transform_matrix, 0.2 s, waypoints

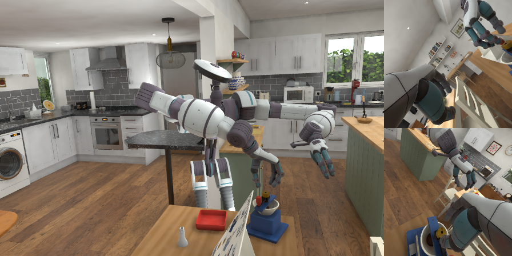R 722 25 218, 0 0 -100, 4 100 0, 40, tips 21 27 154, 34 88 155, 9 89 155. L 743 296 231, 57 7 -82, -76 43 -49, 37, tips 22 -30 152, 33 -87 154, 9 -88 153. Base. Camera 1728 -460 691, -96 18 -20, 19 98 -5
right matrix: -0.999 0.036 0.005 0.722 0.036 0.999 -0.003 0.025 -0.005 -0.003 -1.000 0.218; gripper: 0.040; thumb: 0.021 0.027 0.154; index: 0.034 0.088 0.155; middle: 0.009 0.089 0.155
left matrix: -0.320 -0.755 0.572 0.743 -0.898 0.435 0.073 0.296 -0.304 -0.490 -0.817 0.231; gripper: 0.037; thumb: 0.022 -0.030 0.152; index: 0.033 -0.087 0.154; middle: 0.009 -0.088 0.153
base: 0.000 0.000 0.000

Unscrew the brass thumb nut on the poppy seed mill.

right matrix: -0.999 0.037 0.006 0.722 0.037 0.999 -0.002 0.025 -0.006 -0.002 -1.000 0.181; thumb: 0.021 0.028 0.154; middle: 0.009 0.088 0.155
left matrix: -0.315 -0.754 0.576 0.743 -0.901 0.429 0.069 0.296 -0.299 -0.497 -0.815 0.231; gripper: 0.046; thumb: 0.021 -0.025 0.153; index: 0.034 -0.090 0.154; middle: 0.009 -0.091 0.154
